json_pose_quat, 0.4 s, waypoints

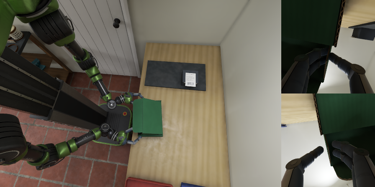R 429 -115 919, 95 32 -7, -31 95 6, 19, tips 0 -19 145, 12 17 146, -12 17 147. L 426 127 919, 100 -4 -7, 3 100 -6, 0, tips 0 8 144, 12 -5 145, -12 -6 146. Base. Camera 533 -165 1881, -13 33 -93, 99 15 -9
{"right": {"position": [0.429, -0.115, 0.919], "rotation": [0.670, -0.096, 0.725, 0.130], "gripper": 0.019, "thumb": [0.000, -0.019, 0.145], "index": [0.012, 0.017, 0.146], "middle": [-0.012, 0.017, 0.147]}, "left": {"position": [0.426, 0.127, 0.919], "rotation": [0.681, -0.007, 0.731, -0.031], "gripper": 0.000, "thumb": [0.000, 0.008, 0.144], "index": [0.012, -0.005, 0.145], "middle": [-0.012, -0.006, 0.146]}, "base": [0.000, 0.000, 0.000]}

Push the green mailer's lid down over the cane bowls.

{"right": {"position": [0.427, -0.164, 0.930], "rotation": [0.602, -0.094, 0.779, 0.148], "thumb": [0.000, -0.019, 0.146]}, "left": {"rotation": [0.682, -0.008, 0.731, -0.031], "thumb": [0.000, -0.015, 0.130], "index": [0.012, 0.014, 0.135], "middle": [-0.012, 0.013, 0.135]}}
